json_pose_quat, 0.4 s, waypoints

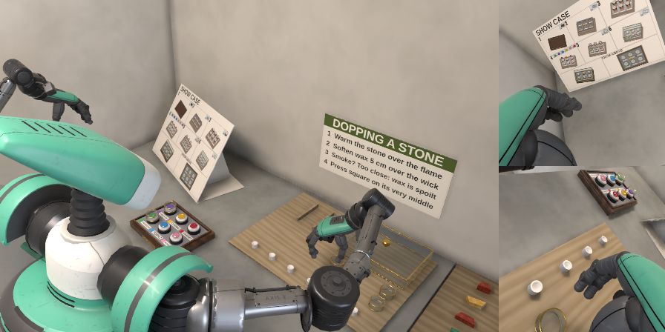R 547 -288 82, 0 0 -100, -25 97 0, 49, tips 14 15 125, 23 79 126, 7 78 125, -10 41 66, -22 39 59. L 332 462 325, 0 0 -100, -100 0 0, 96, tips 15 12 123, 21 -106 124, 4 -106 125, -13 -107 122, -28 -104 102. Base. Camera -309 -637 932, 69 49 -53, 59 -81 1
{"right": {"position": [0.547, -0.288, 0.082], "rotation": [0.001, 0.126, -0.992, 0.000], "gripper": 0.049, "thumb": [0.014, 0.015, 0.125], "index": [0.023, 0.079, 0.126], "middle": [0.007, 0.078, 0.125], "ring": [-0.010, 0.041, 0.066], "little": [-0.022, 0.039, 0.059]}, "left": {"position": [0.332, 0.462, 0.325], "rotation": [0.000, 0.707, -0.707, 0.000], "gripper": 0.096, "thumb": [0.015, 0.012, 0.123], "index": [0.021, -0.106, 0.124], "middle": [0.004, -0.106, 0.125], "ring": [-0.013, -0.107, 0.122], "little": [-0.028, -0.104, 0.102]}, "base": [0.000, 0.000, 0.000]}

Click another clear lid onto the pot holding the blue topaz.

{"right": {"position": [0.548, -0.295, 0.069], "rotation": [0.001, 0.126, -0.992, 0.003], "thumb": [0.015, 0.015, 0.124], "little": [-0.021, 0.039, 0.059]}, "left": {"position": [0.331, 0.463, 0.325]}}
